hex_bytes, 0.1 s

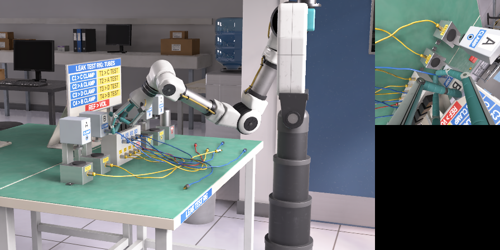R -266 401 2021, -63 75 23, -70 -67 26, 31, tips 0 53 154, 3 -1 197, -9 0 197. Base. Camera 562, 0 18 98, 100 0 0

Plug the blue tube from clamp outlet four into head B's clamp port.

80380A810800800800C2B80080080080080080081982E7FC800800800
